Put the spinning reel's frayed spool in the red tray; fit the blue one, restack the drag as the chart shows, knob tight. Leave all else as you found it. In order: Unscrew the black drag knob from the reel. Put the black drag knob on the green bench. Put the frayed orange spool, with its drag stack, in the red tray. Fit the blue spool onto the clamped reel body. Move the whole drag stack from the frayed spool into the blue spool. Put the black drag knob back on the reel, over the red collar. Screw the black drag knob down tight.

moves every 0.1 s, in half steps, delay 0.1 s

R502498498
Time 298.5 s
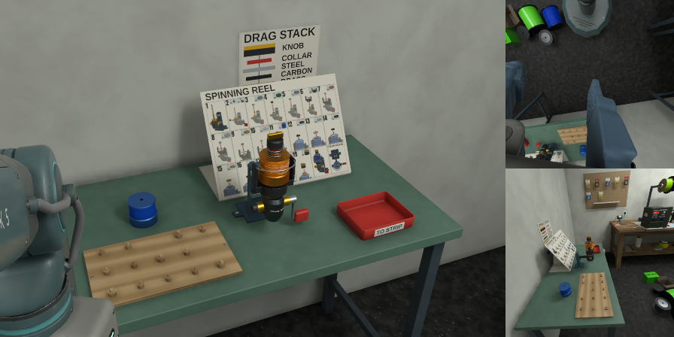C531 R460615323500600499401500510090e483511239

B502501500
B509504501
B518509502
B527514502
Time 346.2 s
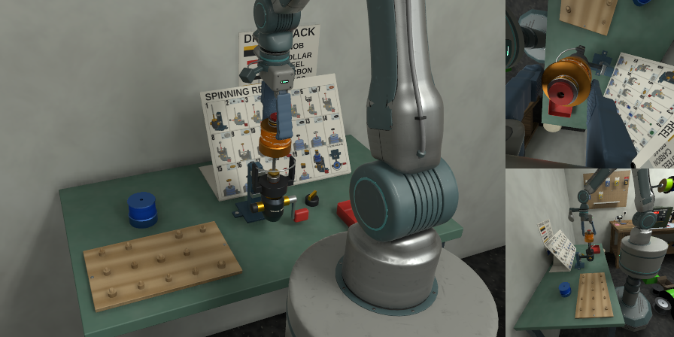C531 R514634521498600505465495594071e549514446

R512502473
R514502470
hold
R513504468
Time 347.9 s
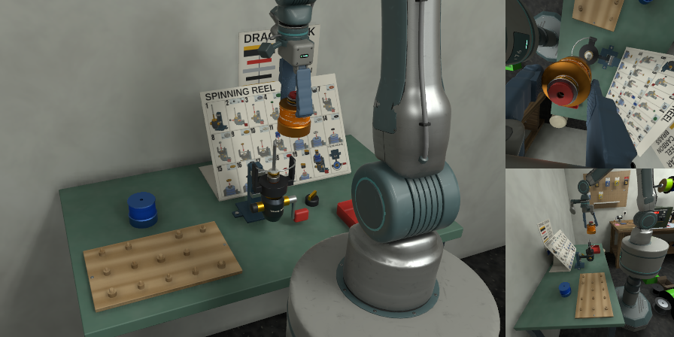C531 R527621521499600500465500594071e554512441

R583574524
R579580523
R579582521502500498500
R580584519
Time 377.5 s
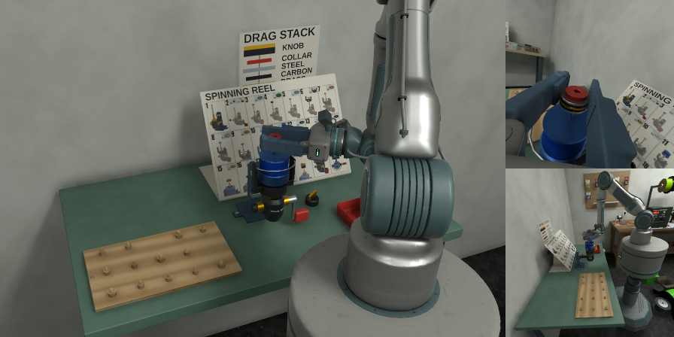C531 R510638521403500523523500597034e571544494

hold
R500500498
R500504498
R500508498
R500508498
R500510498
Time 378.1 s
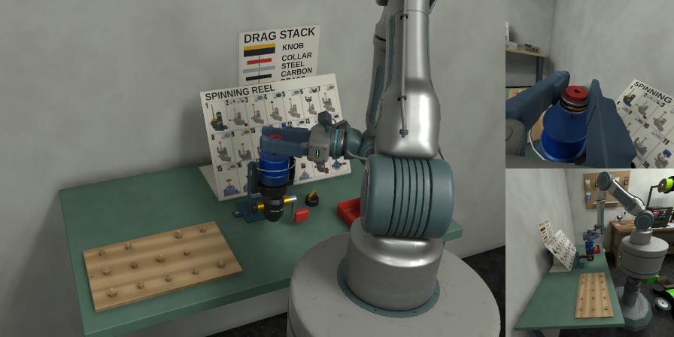C531 R510640521403500523523500597034e571545495

R500510498
R500510498
R500510498
R500510498
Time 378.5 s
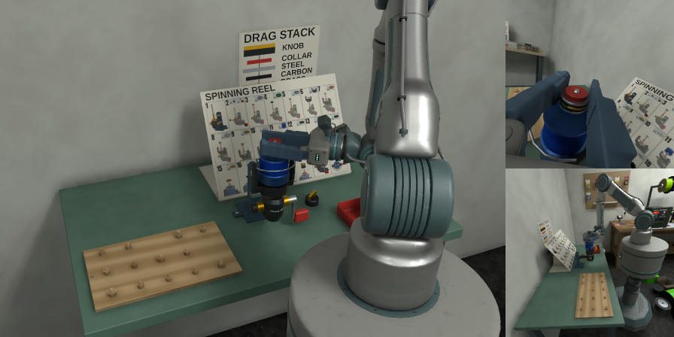C531 R510642521403500523523500597034e572548497

R500496498
hold
hold
hold
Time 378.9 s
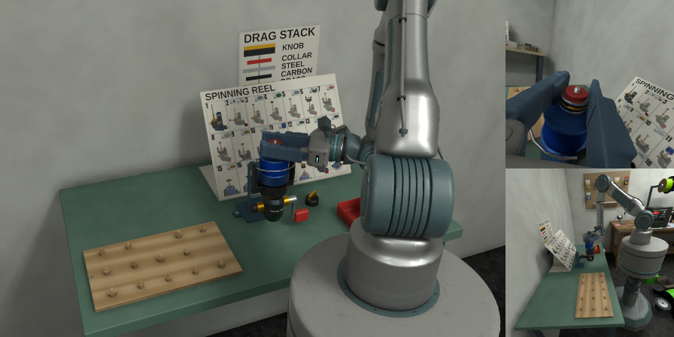C531 R510642521403500523523500597034e572547497

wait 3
R500502498
R500506498
R500508498
R500508498
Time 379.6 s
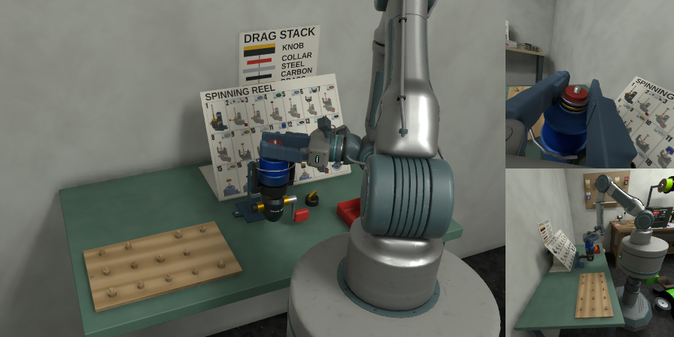C531 R510643521403500523523501597034e572549498

hold
hold
R500498498
hold
hold
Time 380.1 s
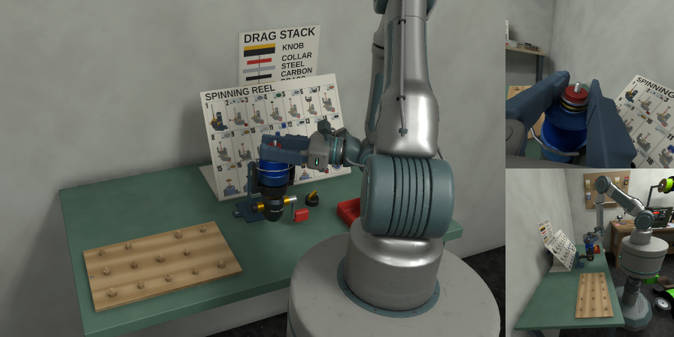C531 R510644521403500523523500597034e572549498

R500498498502500500518
hold
hold
hold
R500496498
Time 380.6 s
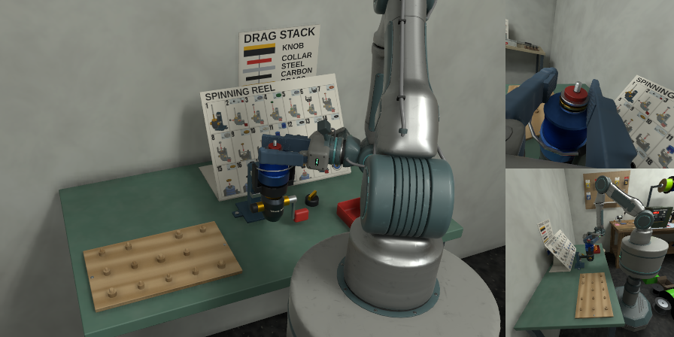C531 R510644521403500523523500597052e572549498

R500494502
R500486502
R500472502
R500458498
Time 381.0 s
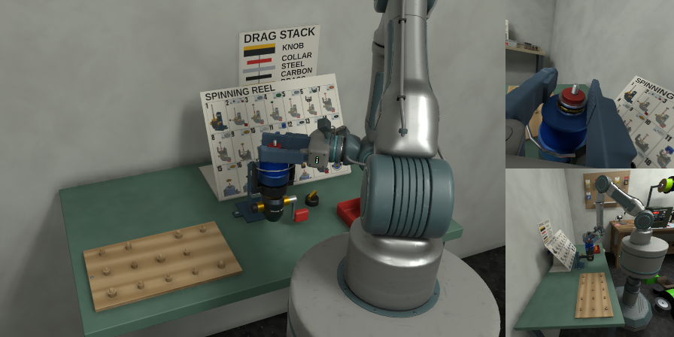C531 R510642522403500523523500597052e572547496

R499448496
R501444496499490496500
R506444499498474490500
R515456501500448482500
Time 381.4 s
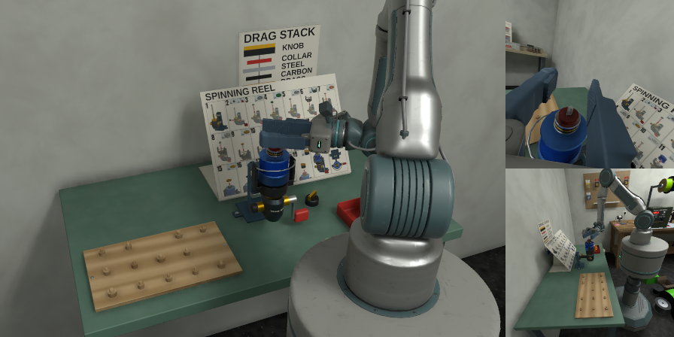C531 R510631521401503516516500599052e571537487

R525478501502422473500
R533496501506404464500
R537502502512396462500
R539502501519394465500
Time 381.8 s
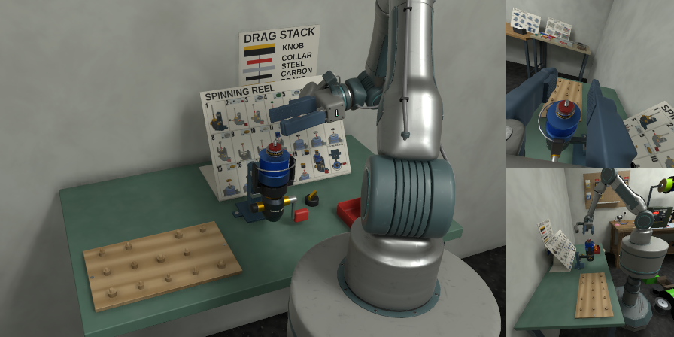C531 R516629522412524458457499590052e568539489

R542502503526396470500
R544500506531396475500
R545498510534394480500
R546500514536394486500
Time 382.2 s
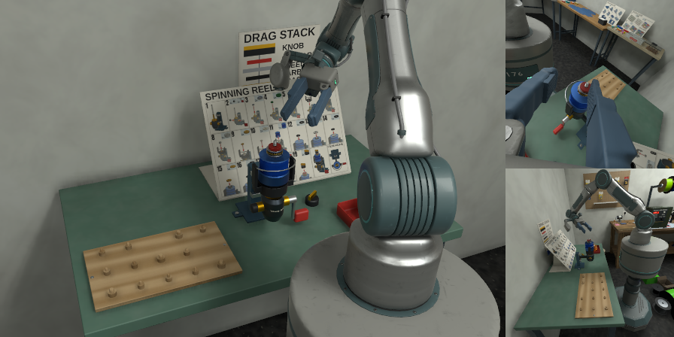C531 R525629524466550420408499539052e555545495

R545500517537394492500
R546498520537394500500
R544498523536392506500
R543500527536392514500
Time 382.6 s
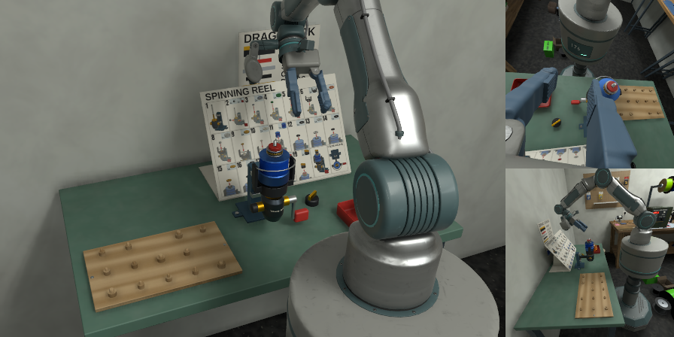C531 R534630529522570432405499469052e542541489

R539504528533392519500
R538508530528394526500
R533514529523392530500
R531520530518392535500
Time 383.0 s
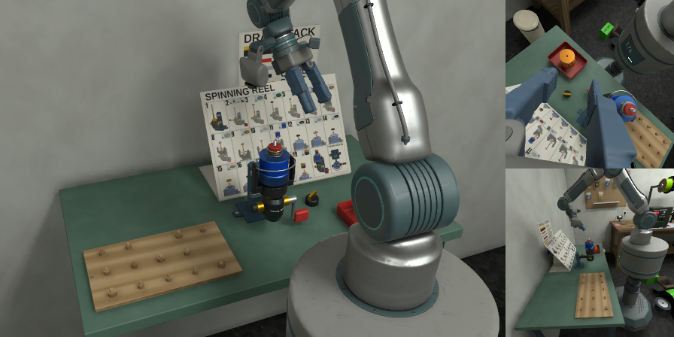C531 R542631535544586474450499413052e542528473

R527528527512394536500
R526550525506398536500
R521580520499406533500
R518606516494420530500
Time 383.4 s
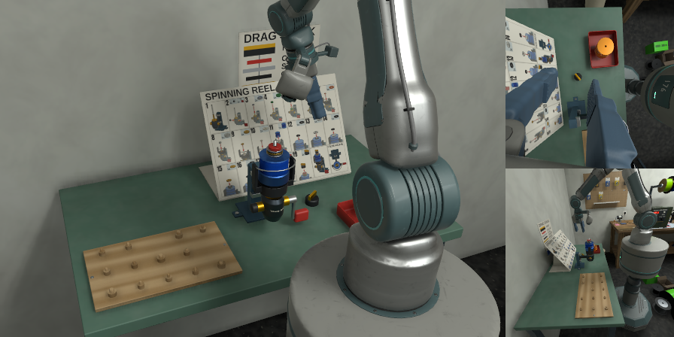C531 R546641540528596505518499402052e549521464

R515622511493434524500
R514630509492442520500
R512632506491446516500
R513630505489448515500
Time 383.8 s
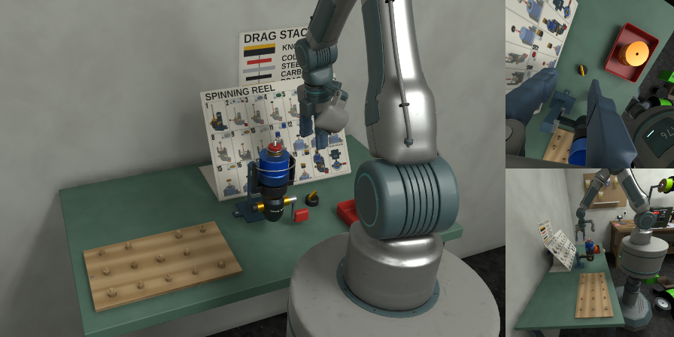C531 R549666543510599507558500418052e552529477

R513628503487448515500
R511616504489456513500
R508598500494470508500
R504564499497484505500
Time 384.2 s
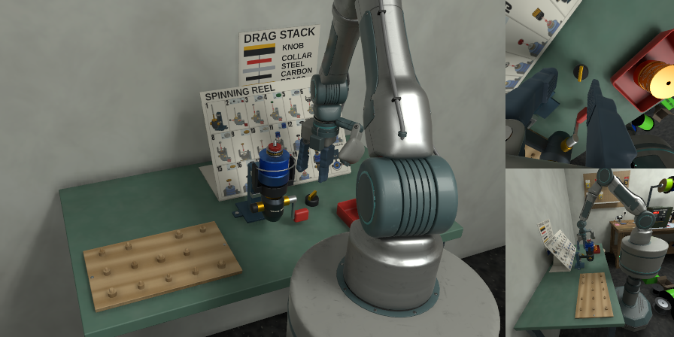C531 R551690545501600501579500439052e555544494

R501530496
R500506498500498500500
hold
hold
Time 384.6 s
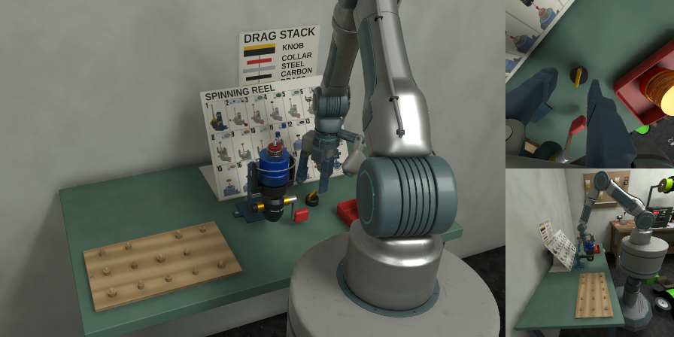C531 R551694544500600500581500442052e555547496

R500522500500500500496
R500546500500500500495
R500556498
R500544498502500500497
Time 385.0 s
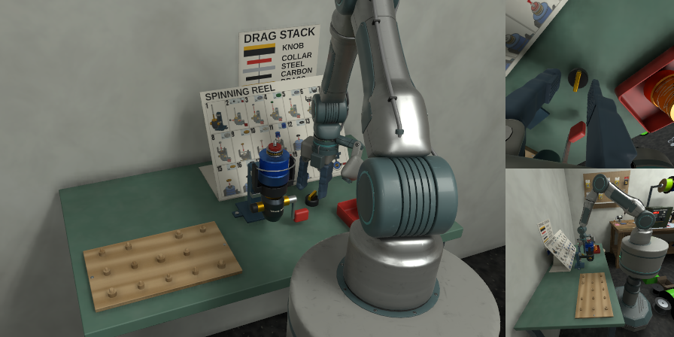C531 R551702544500600499581499442047e555552500

R498530498
R494520501
hold
hold
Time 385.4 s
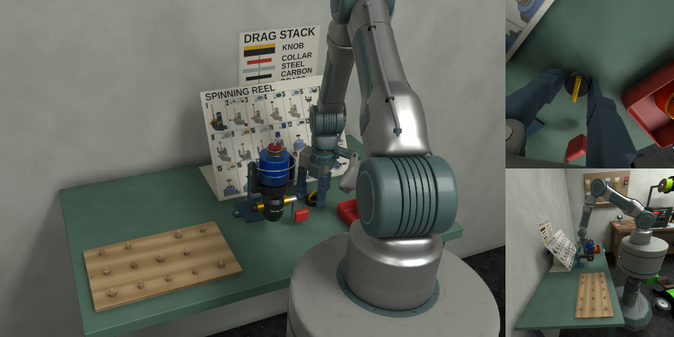C531 R550707545500600500581500442045e554556503

R502498498
R502498498500500500483
hold
hold
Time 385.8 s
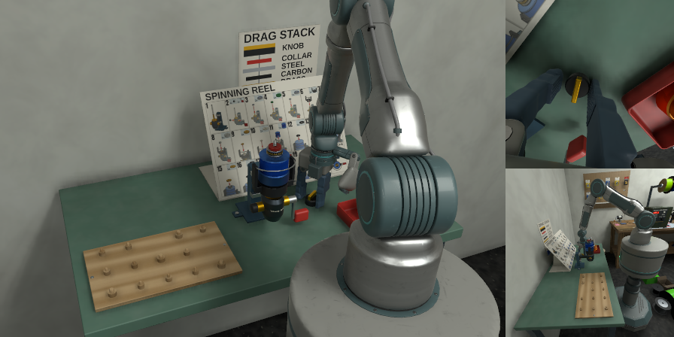C531 R551707545500600500581500442039e554556503

hold
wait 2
R500494498
R500486498
R500472498
